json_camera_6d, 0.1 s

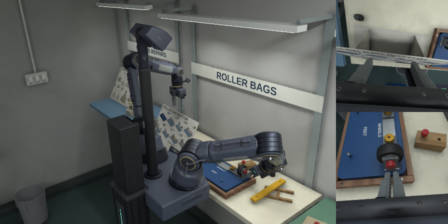R 421 318 1645, -36 45 82, 82 -26 51, 4. L 66 -38 1989, 6 92 38, 57 28 -77, 77. Base. Camera 1030, -6 -92 -38
{"right": {"position": [0.421, 0.318, 1.645], "rotation": [-0.446, -0.851, 0.276, 0.819, -0.264, 0.509], "gripper": 0.004}, "left": {"position": [0.066, -0.038, 1.989], "rotation": [0.817, -0.268, 0.511, 0.573, 0.280, -0.770], "gripper": 0.077}, "base": [0.000, 0.000, 0.000]}

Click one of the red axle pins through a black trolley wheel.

{"right": {"position": [0.417, 0.317, 1.649], "rotation": [-0.447, -0.851, 0.276, 0.819, -0.265, 0.509], "gripper": 0.007}, "left": {"position": [0.066, -0.038, 1.989], "rotation": [0.817, -0.269, 0.511, 0.574, 0.281, -0.770], "gripper": 0.077}, "base": [0.000, 0.000, 0.000]}
